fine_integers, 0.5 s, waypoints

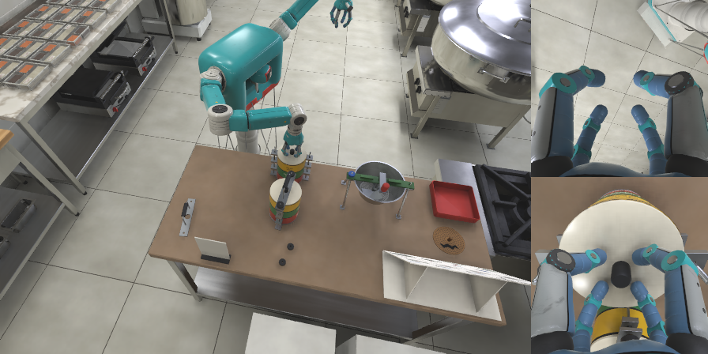R 491 -265 187, -1 -1 -100, 94 -34 0, 39, tips 0 -26 123, 26 0 123, 0 26 123, -26 0 123. L 327 367 447, 0 0 -100, 1 -100 0, 42, tips 0 28 123, 28 0 123, 0 -28 123, -28 0 123. Base. Camera 916 -1037 1201, -35 47 -81, 80 60 0
49068,-26462,18744,25648,18094,-146,3898,0,-2617,12288,2582,0,12273,0,2621,12279,-2604,0,12345,32690,36743,44749,31411,104,-17,4210,0,2766,12315,2784,0,12318,0,-2784,12318,-2783,0,12319,0,0,0

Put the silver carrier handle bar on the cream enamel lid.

48263,-28087,23028,26043,17536,-14,5159,0,-3202,12288,3315,0,12275,0,3278,12282,-3189,0,12249,32681,36743,44753,31410,104,-13,4210,0,2742,12282,2725,0,12332,0,-2725,12332,-2724,0,12333,-27,0,0
